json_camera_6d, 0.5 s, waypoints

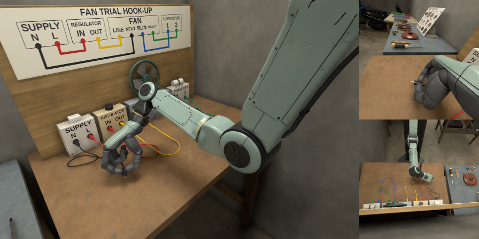R -171 168 603, 14 99 9, -97 15 -17, 0, tips 23 43 128, 25 68 130, 8 54 76, -14 52 68. Base. Camera 465, -4 -88 -48
{"arm": {"position": [-0.171, 0.168, 0.603], "rotation": [0.179, 0.059, -0.982, -0.974, 0.154, -0.168], "gripper": 0.000, "thumb": [0.023, 0.043, 0.128], "index": [0.025, 0.068, 0.130], "middle": [0.008, 0.054, 0.076], "ring": [-0.014, 0.052, 0.068]}, "base": [0.000, 0.000, 0.000]}

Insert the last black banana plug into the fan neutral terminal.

{"arm": {"position": [-0.161, 0.141, 0.638], "rotation": [-0.163, 0.075, -0.984, -0.987, -0.015, 0.162], "gripper": 0.000, "thumb": [0.023, 0.049, 0.126], "index": [0.026, 0.063, 0.128], "middle": [0.008, 0.054, 0.076], "ring": [-0.014, 0.052, 0.068]}, "base": [0.000, 0.000, 0.000]}
